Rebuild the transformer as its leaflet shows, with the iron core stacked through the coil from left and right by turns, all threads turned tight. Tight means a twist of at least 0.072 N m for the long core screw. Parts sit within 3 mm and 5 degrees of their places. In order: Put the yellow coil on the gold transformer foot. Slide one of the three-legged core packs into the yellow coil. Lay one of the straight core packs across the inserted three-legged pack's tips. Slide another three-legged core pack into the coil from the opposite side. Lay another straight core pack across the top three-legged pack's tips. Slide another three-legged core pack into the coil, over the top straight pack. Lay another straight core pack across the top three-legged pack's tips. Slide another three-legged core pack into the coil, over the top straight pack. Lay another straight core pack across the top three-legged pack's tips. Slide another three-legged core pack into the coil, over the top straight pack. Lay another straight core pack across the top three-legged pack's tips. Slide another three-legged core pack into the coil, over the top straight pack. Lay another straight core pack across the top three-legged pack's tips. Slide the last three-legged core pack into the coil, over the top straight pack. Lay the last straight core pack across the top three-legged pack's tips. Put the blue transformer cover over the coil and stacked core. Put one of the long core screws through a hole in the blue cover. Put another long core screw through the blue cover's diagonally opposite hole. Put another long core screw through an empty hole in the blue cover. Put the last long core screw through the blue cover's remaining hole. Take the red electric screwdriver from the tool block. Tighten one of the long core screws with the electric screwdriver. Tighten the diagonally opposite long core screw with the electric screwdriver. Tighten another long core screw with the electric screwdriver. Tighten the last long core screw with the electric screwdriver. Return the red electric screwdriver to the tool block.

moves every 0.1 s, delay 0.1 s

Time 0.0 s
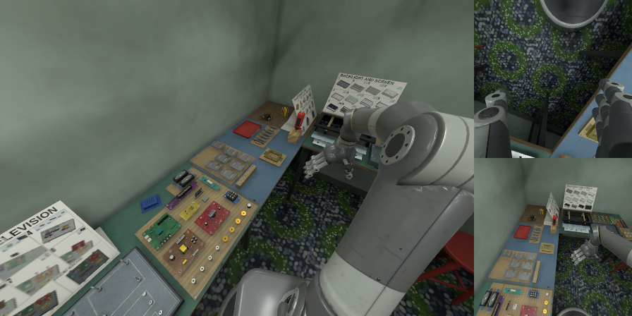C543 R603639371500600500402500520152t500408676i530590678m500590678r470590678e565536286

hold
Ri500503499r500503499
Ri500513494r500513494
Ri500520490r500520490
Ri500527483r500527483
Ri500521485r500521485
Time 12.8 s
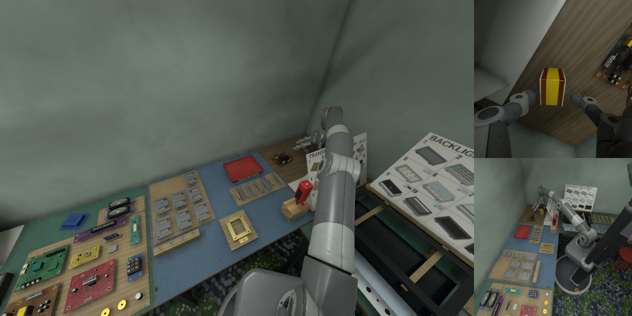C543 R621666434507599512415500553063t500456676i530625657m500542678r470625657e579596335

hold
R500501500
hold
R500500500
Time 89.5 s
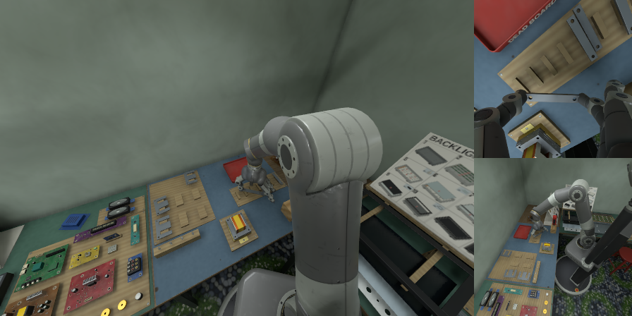C543 R515664363502600501600498492089t500442676i530602674m500555678r470601674e529533285

R479484467499454500500r500495502
R479484467500454500500
R480484467499453500500r500496502
R480484468499453500500
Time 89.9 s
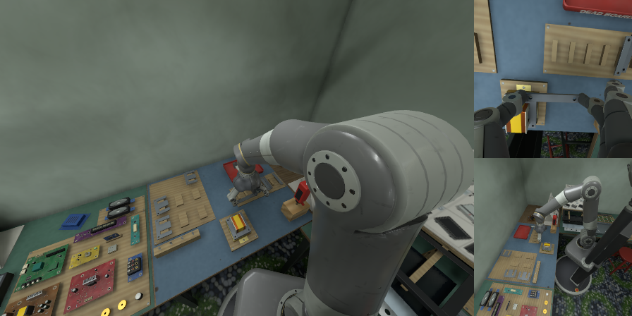C543 R506657348501600503579497561089t500442676i530602674m500555678r470597675e533528271

R479484468499453500500
R479484467499453500500
R479486467499453500500
R480492468499454500500t500529496m500457491
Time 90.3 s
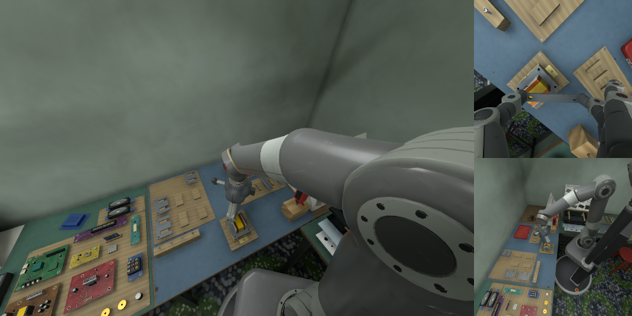C543 R496650334500600503517497599089t500442676i530602674m500555678r470595676e536526258

R482511471499459500500t500530496i500506496m500456490
R485531477499467500500m500455490
R491539488499481500500t500530496
R497537496500493500500
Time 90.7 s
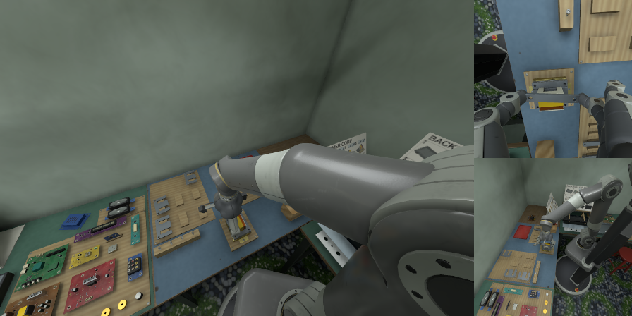C543 R489658322499600502460497592089t500442676i530602674m500555678r470595676e534526260

R500528499500499501500
R501517500
R501507500
hold
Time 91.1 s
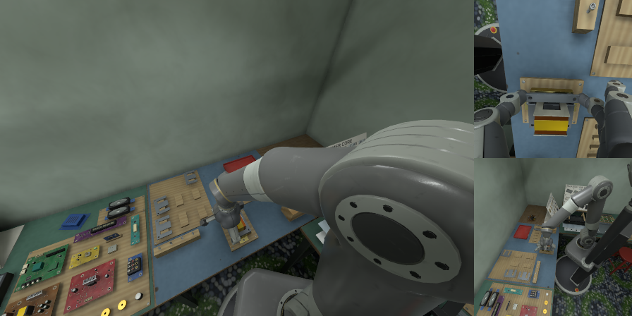C543 R489669321499600502457498590089t500442676i530603674m500554678r470595676e531527266

hold
R503502502
R506504503
R506504503
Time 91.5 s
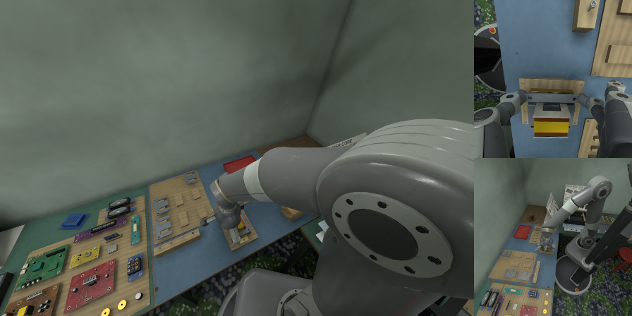C543 R489669322498600502458497591089t500442676i530603674m500554678r470595676e531527267

R505504502
R504503501
hold
R501501501
